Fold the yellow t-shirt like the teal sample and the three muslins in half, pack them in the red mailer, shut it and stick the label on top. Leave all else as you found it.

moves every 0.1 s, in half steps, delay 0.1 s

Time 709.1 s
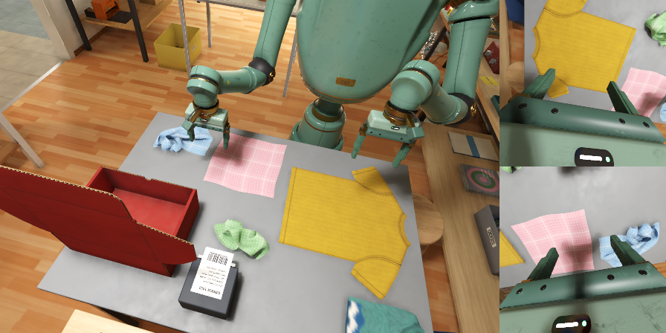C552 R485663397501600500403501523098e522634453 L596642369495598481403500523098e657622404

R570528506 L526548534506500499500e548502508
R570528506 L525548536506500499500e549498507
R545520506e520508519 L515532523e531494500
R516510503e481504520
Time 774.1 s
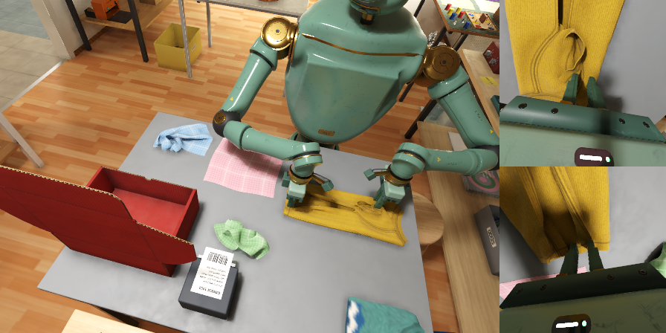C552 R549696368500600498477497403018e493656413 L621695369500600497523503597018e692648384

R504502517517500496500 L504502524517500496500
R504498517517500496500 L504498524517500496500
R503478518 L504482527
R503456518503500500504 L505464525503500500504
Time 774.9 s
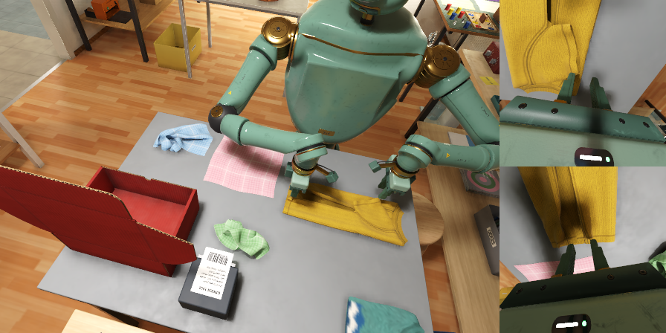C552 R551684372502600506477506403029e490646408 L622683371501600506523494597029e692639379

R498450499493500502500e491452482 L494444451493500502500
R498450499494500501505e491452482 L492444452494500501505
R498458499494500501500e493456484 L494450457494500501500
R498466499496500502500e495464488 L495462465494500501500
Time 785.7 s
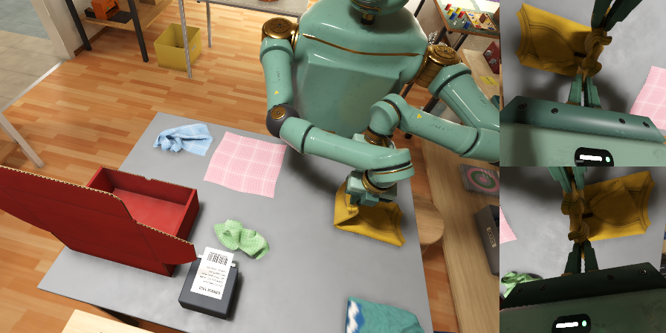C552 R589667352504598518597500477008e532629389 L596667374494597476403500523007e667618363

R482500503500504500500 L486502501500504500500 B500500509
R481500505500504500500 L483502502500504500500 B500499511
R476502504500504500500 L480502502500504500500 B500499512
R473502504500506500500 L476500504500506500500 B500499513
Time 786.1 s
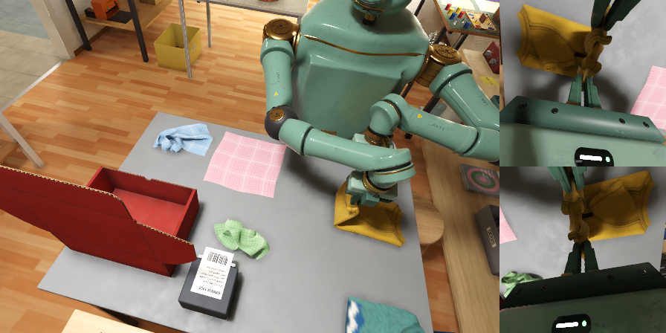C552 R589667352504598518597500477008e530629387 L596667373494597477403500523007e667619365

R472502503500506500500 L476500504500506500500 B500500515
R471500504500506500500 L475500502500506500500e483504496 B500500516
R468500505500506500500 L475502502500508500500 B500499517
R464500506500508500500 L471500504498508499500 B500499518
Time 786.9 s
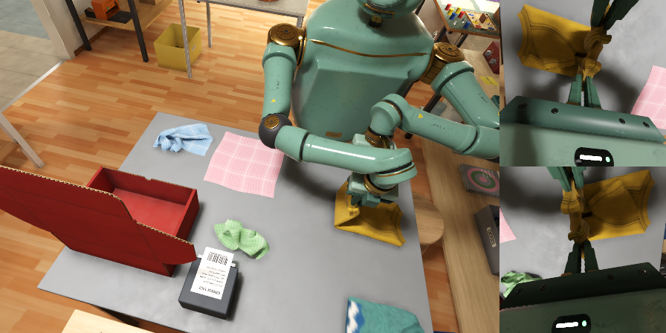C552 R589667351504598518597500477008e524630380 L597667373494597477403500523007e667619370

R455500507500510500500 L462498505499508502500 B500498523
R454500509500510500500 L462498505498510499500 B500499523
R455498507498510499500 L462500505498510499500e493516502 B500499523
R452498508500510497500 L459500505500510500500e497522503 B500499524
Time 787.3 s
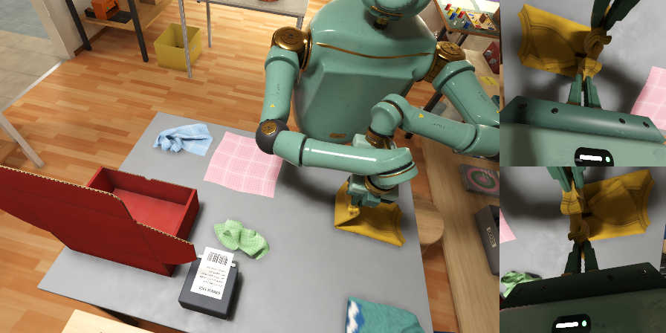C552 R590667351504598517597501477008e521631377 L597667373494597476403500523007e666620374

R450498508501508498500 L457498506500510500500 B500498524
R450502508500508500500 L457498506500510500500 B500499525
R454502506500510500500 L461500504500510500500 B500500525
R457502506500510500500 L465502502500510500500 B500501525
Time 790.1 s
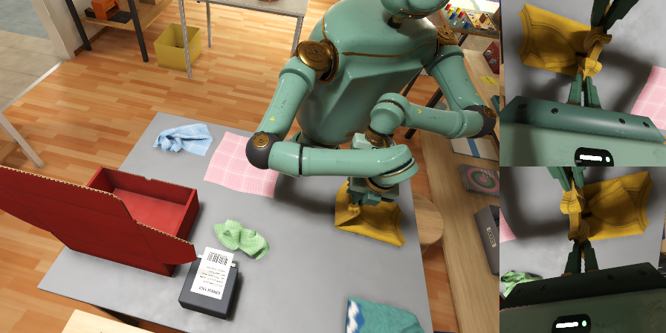C552 R589667352504598517597500477008e514630363 L596667374494597476403500523007e664625397

hold
hold
R525506492500500503500 L528504492500500503500
R552512483502500507500 L554508482502500507500
R560516484501500508500 L561514480501500508500
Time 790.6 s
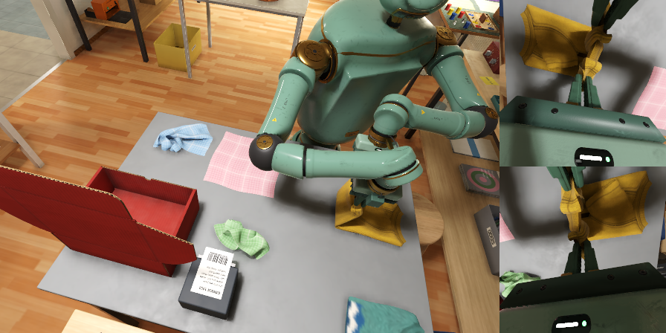C552 R595668350501598518597503477008e521630361 L602668372492597477403497523007e671627398

R547518487499500507500 L548518485502500507500
R539520488501500506500 L540520489502500507500
R540522489501500506500 L539520488501500506500e575546538
R542524490501500506500 L540524486501500506500
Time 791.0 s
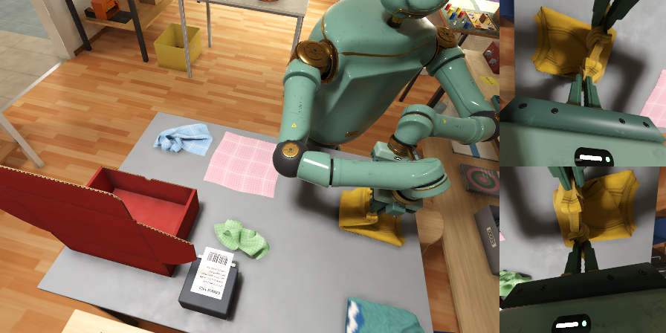C552 R605672347495598519597509477008e534630357 L613672369486597478403492523007e682634402

R536528491501500506500 L537528489503500505500
R533530491501500506500 L536528491503500505500
R535532492501500506500 L536530491502500507500
R544542490502500507500 L544540487501500508500
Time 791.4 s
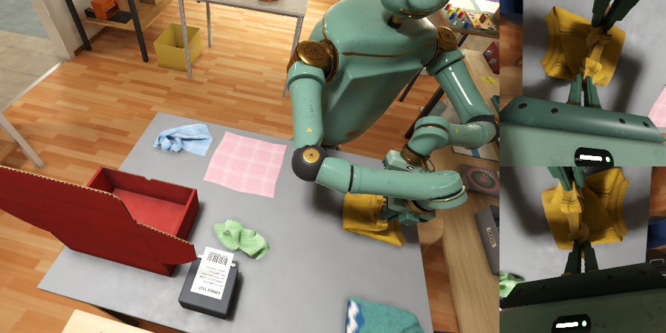C552 R614678344490598520596514478008e545632357 L621678366482596480404487523007e690641408

R550552487502500510500 L551552485501500511500
R546554488501500511500 L548554485503498513500
R536548494502500510500 L540548489502498510500
R523538498501500508500 L525538492501500508500
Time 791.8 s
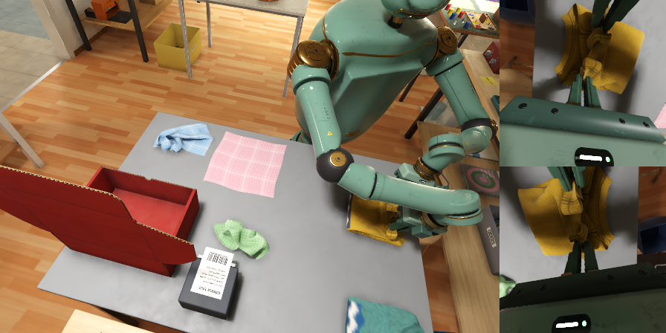C552 R625688341482596523595523478008e563636360 L632688363474595481405478522006e697650417

R510530500499500507500 L514530496501500508500
R500518503 L506518499
R496506505500500500500
R495500503
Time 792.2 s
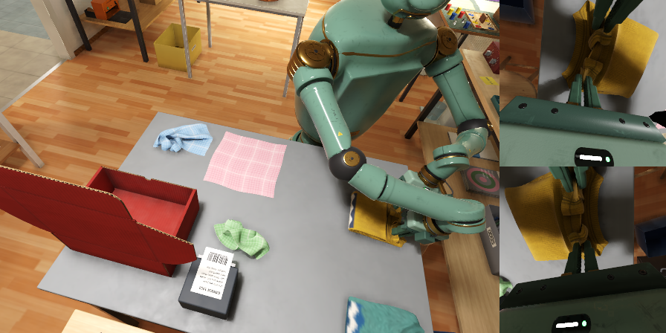C552 R627692341479595523594526478008e568637362 L635692363470594482406474522006e699653421

hold
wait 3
L493500502
hold
hold
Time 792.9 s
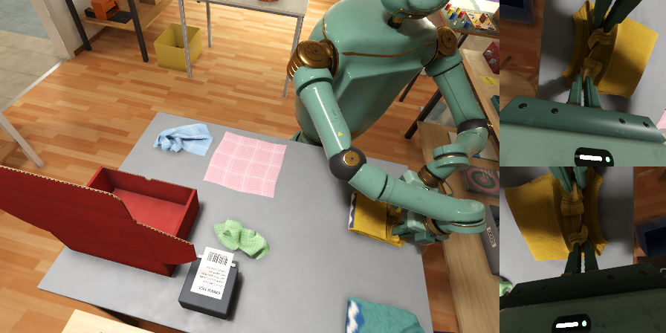C552 R627692341479595523594526478008e569637362 L634692363470594481406474522006e698653421

R495498503
hold
hold
R499500504498500493500 L502500501499500494500
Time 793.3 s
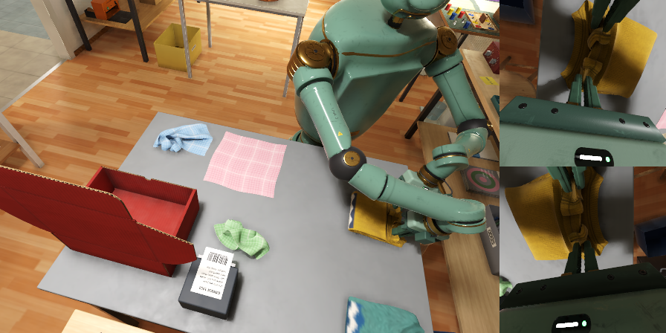C552 R627692341479595523594526478008e569637362 L634692363470594481406474522006e698653421

R503500503496500489500 L507498501499500489505
R504500501497500487500 L506498499497500487500e514500511
R504498501499500489507 L504500501498500490503
R504500501498502490500 L504502501499500492500
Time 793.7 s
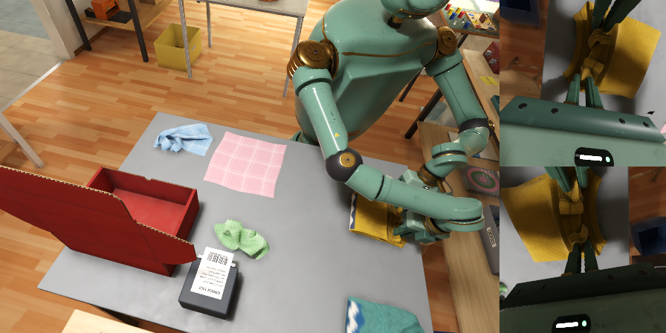C552 R628692340486597521596519478008e566638362 L636692363477595480404481522015e698652420

R502500501498500490514 L504502498498500490507
R502500501498500490500 L504500498498500490500
R504500501498500490500 L503500500499500489500
R511502499497500487500 L508502499499500489500
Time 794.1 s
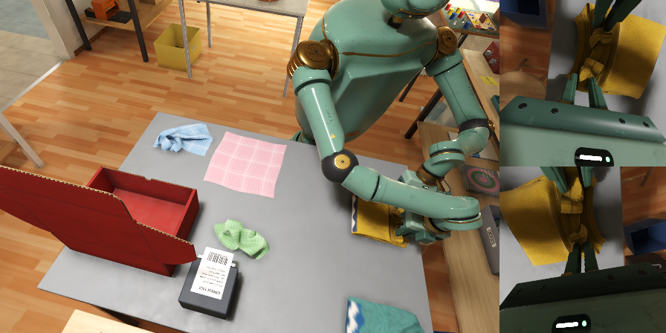C552 R630692340492598520597512477022e564640362 L638692362483596478403488523022e697651418

R515504497496500486500 L518504497497500487500
R518504497496500486500 L522504495496500486500
R520504498497500487500 L519504495497500487500
R518502500499500492500 L518504497499500492500
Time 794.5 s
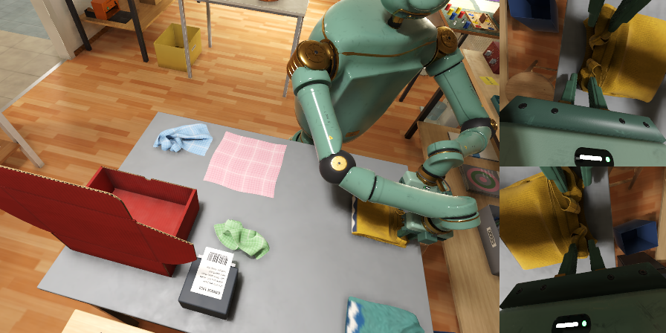C552 R634692339501598517597503477022e564642363 L642692361492597476403498523022e698649418

R517502501 L518502497
R518502500 L521502497
R517498498 L521498497
R516478500 L515480497
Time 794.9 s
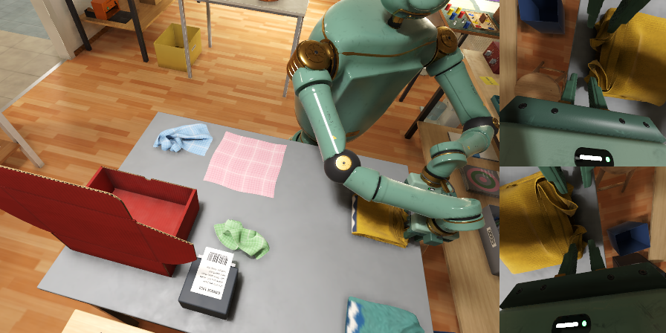C552 R639693338503598517597501477022e569641364 L647693360495597476403500523022e701649419

R510460500498502499503 L511462499500500500503
R489464501498508499500 L499466504
R465476502497514500504 L485478511
R446480502497520503500 L473480514
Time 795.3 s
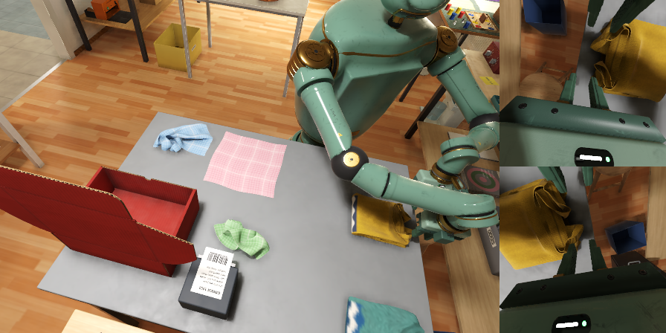C552 R640686337504599516596501474027e566638362 L649686360494597476403500523025e702644418

R441476503497524503504 L469476516501500498506
R433474502497526503500 L468472520
R426472502496528505504 L464472522500500500504
R423470502496528505500e469482490 L464472522
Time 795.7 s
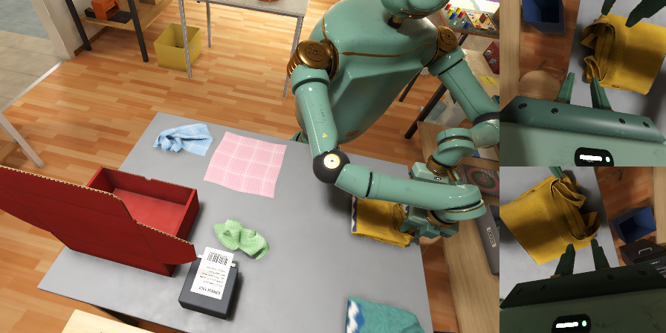C552 R627681338504599513590502457035e551636358 L643681364495597476403501523035e701640414

R425470503498528506503 L464472522502500501503
R429474504499528504500 L466472519
R436476502497524503500 L468474517
R443482503499520504500 L473478517
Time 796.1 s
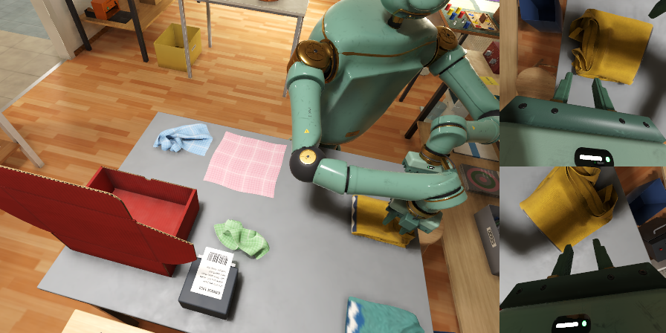C552 R612674338503600509579503439038e536632358 L637675368494597476403500523038e698635410

R453486503500518503500 L479484513
R473492501 L485492509
R489498501502502501503 L492498504500500500503
hold
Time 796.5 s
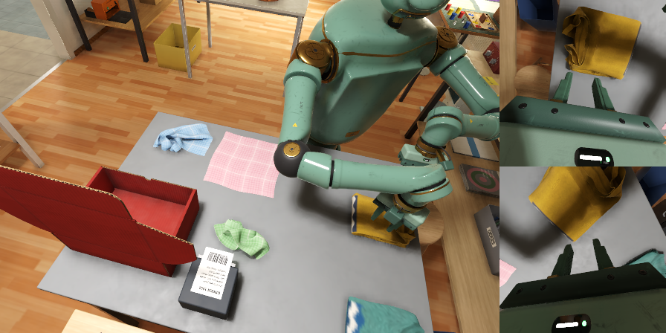C552 R605671338502600508573504432038e531630358 L633672370494597476403500523038e697632409

R497504500500500500500
R496504502
hold
hold
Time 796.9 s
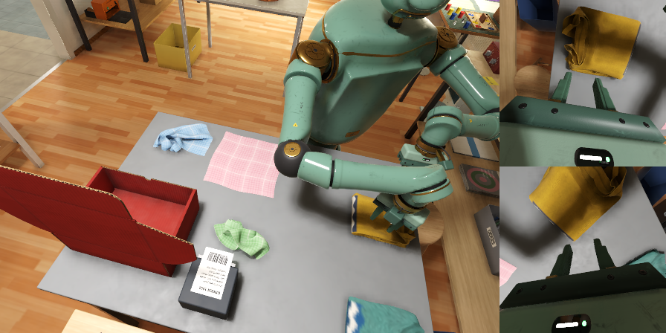C552 R605671338502600508573505432041e531630358 L633672370494597476403500523041e697632409

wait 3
R496502502
hold
hold
R494504508500516500500 L498500499501506498500
R493506512498532499500 L503500497501512498500e530524527
R491506514498536499500 L504500495502514501500
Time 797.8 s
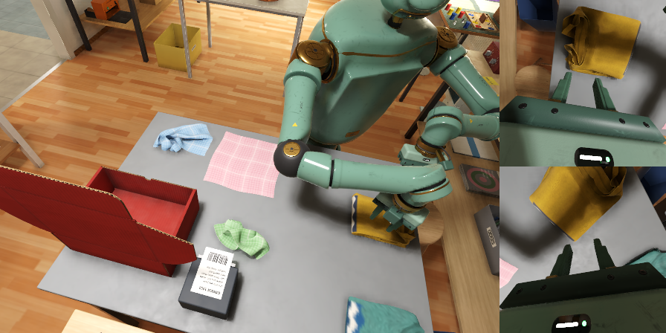C552 R605672339502600508567505426041e529629358 L634672370494597476403500526041e697633409

R493506515501536498500 L504500495502514501503
R491506514501538498500 L504500495500514500500
R490506515500538500500 L504500495500512500500
R490506515498536499500 L504500495502512501500
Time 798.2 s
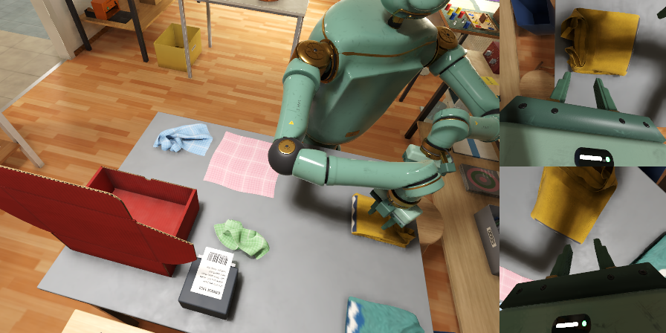C552 R604673342504600507544504410041e526628358 L636672368491597478407500536044e699635411

R491506514500536497503 L504502495502514501500
R491506514501536498500 L504502495500514500500
R491504514500536500500 L504500495501514498500
R491504514500536500500 L503500497503514500503
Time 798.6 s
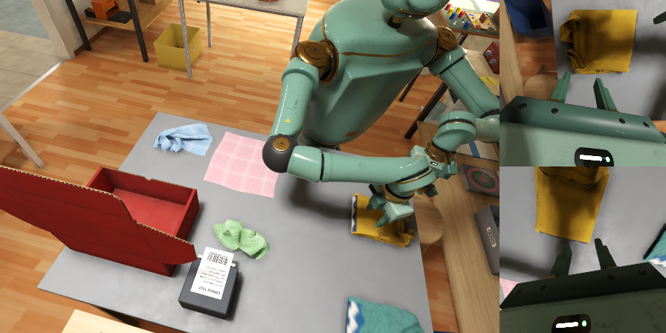C552 R602673345506600505518504402044e523627359 L637672367488597479411499545044e700636412

R493506515501536498500 L503500497502514501500
R491508514501536498500e528500492 L504500495500512500500
R491506514498536499500 L504500495500512500500
R491506514498538499500 L504502495500514500500
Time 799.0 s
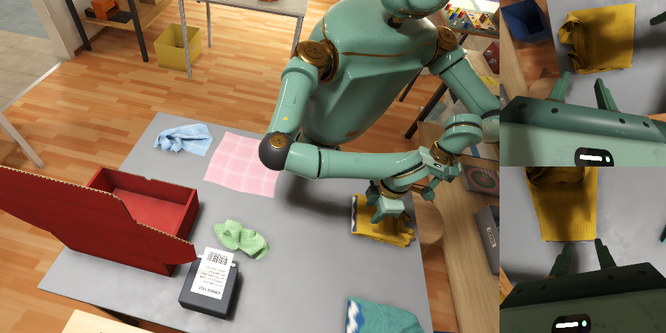C552 R601674348507600503490503401044e520626360 L639671366486597482416498554047e701637413

R491506514501538498500 L505502497502514501500
R491506514501536498500 L505500497502514501503
R490506512498536499503 L504500495501512498500
R491504514498536499500 L504500495501512498500
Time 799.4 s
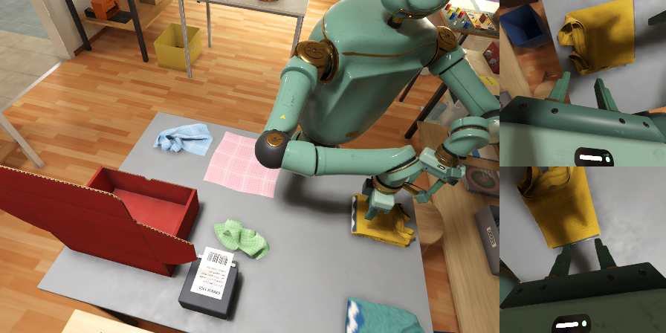C552 R600675350508600500463503407044e518625360 L641672365483597484422497563050e701638413

R491506514501536498500 L504500495500514500500
R494510511503536497500 L501504493500522503500
R498512509505536497500 L496504489499528504500e509532523
R498514506505534497500 L493504489498530506500
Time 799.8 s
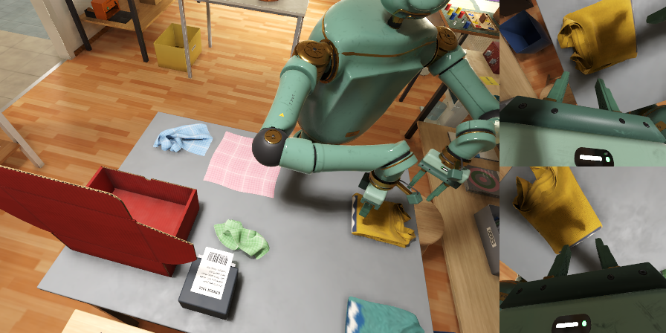C552 R600676353509600498439504421047e517624361 L642672363480597487432496573050e701640414

R499512504504534495500 L493506489495530506500
R499512507504536495500 L493504489495530506500
R499514507504536495500 L493504489496530505500
R499514507503534497500 L495506491498530506500
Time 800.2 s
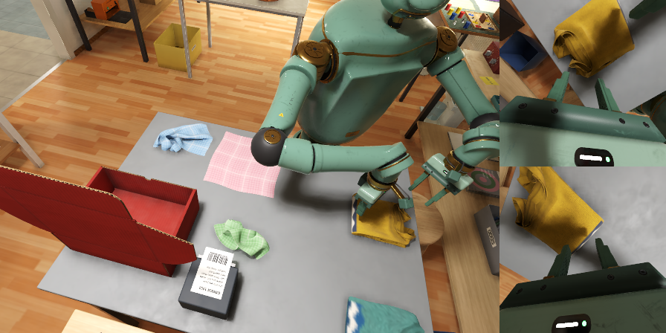C552 R600678354511599499420508440047e516624361 L641673361473596490450495587050e699644415

R499514507505534497500 L496504489498530506500
R499512507504534495500 L496504489496530505500
R498514506504536495500 L495504491496530505500
R498514506504536495500 L495504491498530506500
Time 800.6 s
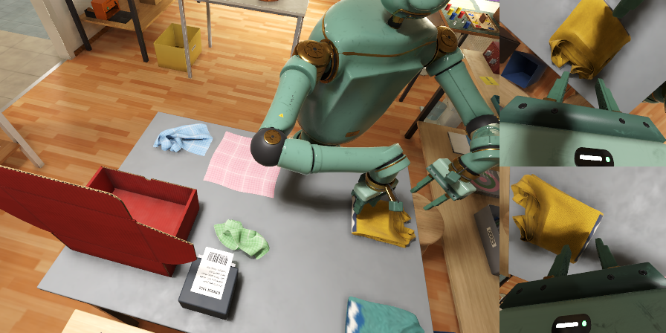C552 R601681355513599498408511463047e516625361 L641674358467594495472496596050e696646414

R501512506504536495500 L496504489498530506500
R499512507504534495500 L496506489496530505500
R499514507504534495500 L495506491496530505500e495514503
R498514506505536497500 L495504491498530506500
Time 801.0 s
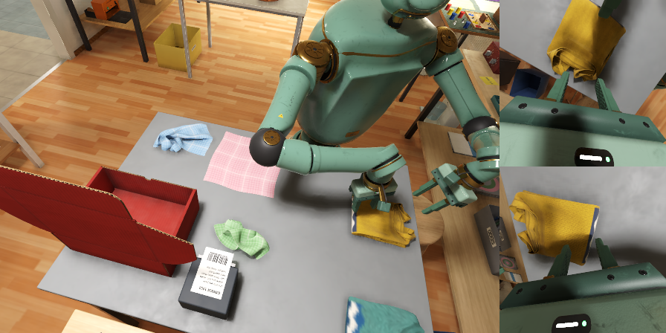C552 R601683357515599498402515490047e515625362 L641674356462593501495497600050e693647413

R499512504505536497500 L495504491498530506500
R499512504504534495500 L498504490495530506500
R498512506504532495500 L496504492496528505500
R496508505503520497500 L498504496497518503500
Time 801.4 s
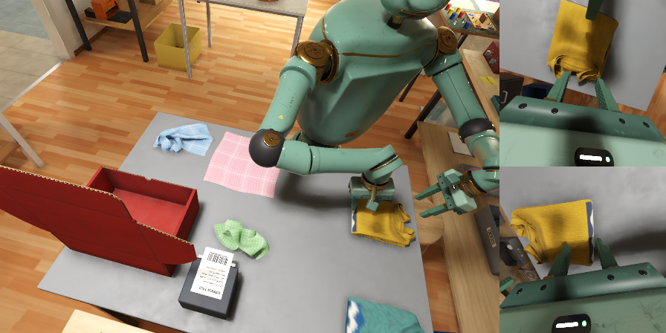C552 R602685358516599497403517517047e515626362 L640675354459591508518499598050e689647410

hold
R497504500
L497500500
hold
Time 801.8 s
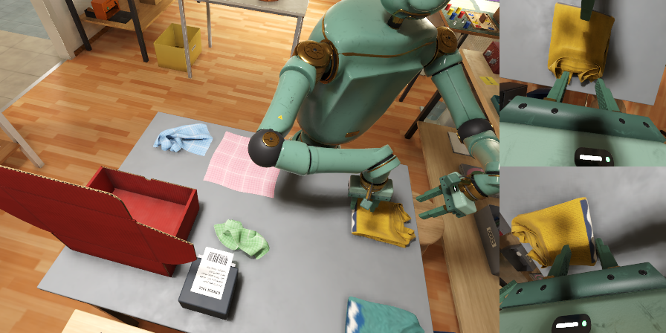C552 R602686358517599497404517522047e515626362 L641675353458590510523500597050e689647410

hold
hold
R496512502
R496524502
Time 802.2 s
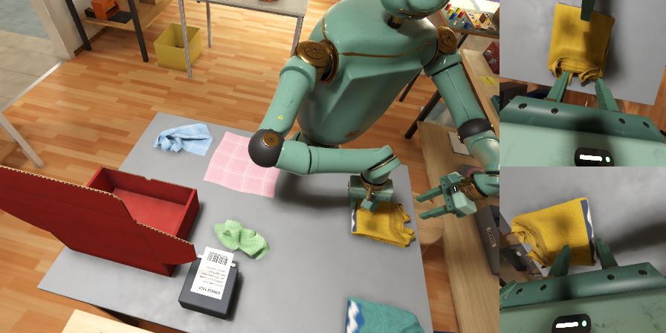C552 R602686358517599497404517522047e515627362 L640675353458590509523500597050e689647410

R499530502
R499528502
R497522503
R496518502
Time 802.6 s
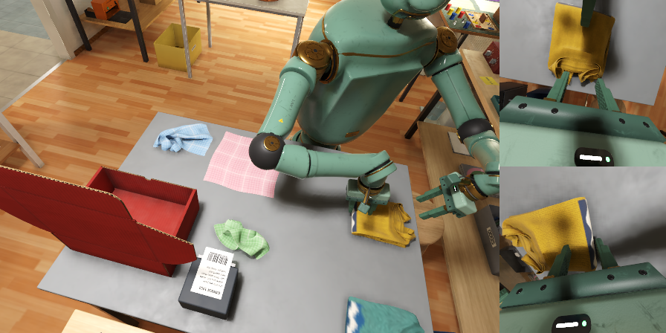C552 R602692358517599497404517522047e516630362 L640675353458590509523500597050e689647410

R496518499
R497518500
R497518500
R497516500e539516490
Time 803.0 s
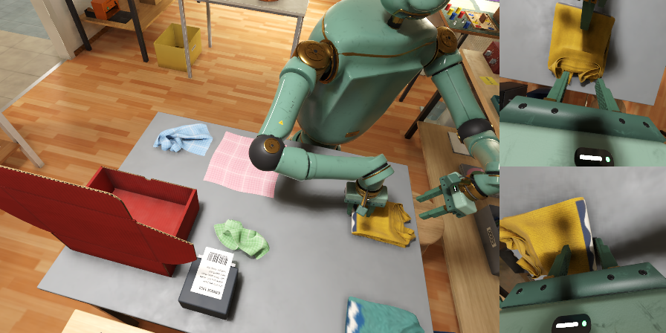C552 R602695358517599497404517522047e516632363 L641675353458590509523500597050e689647410

R497512500
hold
hold
hold
R493502502500502500494
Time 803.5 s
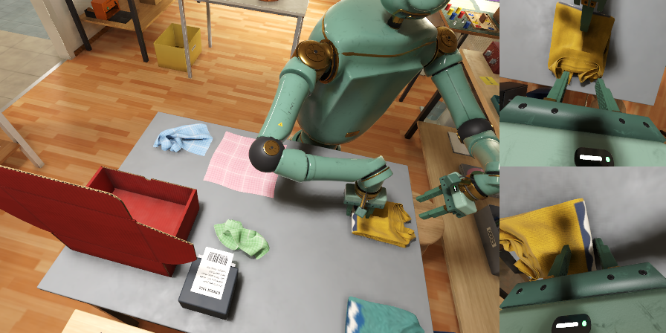C552 R602696358517598497404517522047e516633363 L640675353458590509523500597050e689647410

R492502501500502500488
R492504501
R492504501500500500494
R492504501
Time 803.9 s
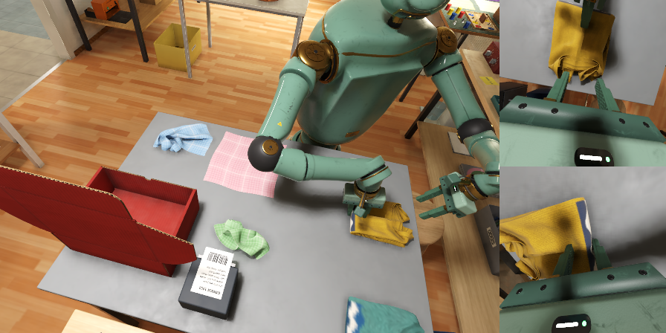C552 R601696358517599497404517523030e515633364 L641675353458590509523500597050e689647410

R493504502500500500495
R492504504
R490504502500500500494
R492504501
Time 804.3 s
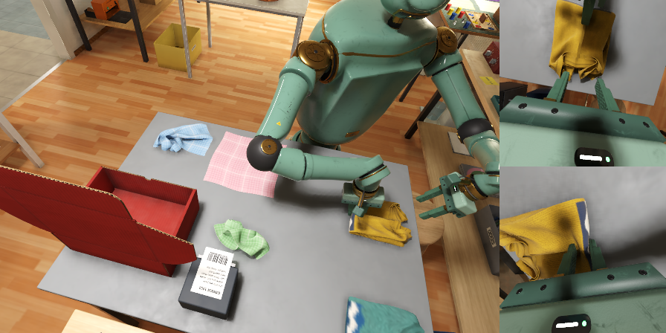C552 R601696359517599496404517523020e514633364 L640675353458590509523500597050e689647410

R492504501500500500494
R490504502
hold
hold
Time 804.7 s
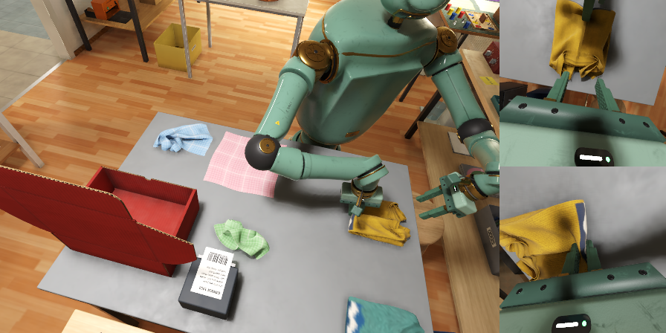C552 R600696359517598496404517523014e513633364 L640675353458590509523500597050e689647410

R494506501500500500494
hold
hold
R496504502500500500495
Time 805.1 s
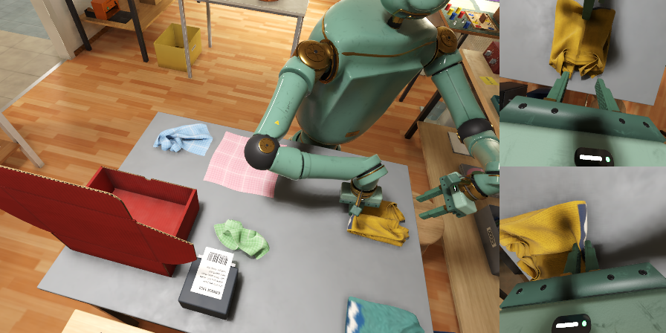C552 R599696359517598496404517523010e513633364 L640675353458590509523500597050e689647410

R496504502500500500495
R494506501
hold
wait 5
L470510501500500503503
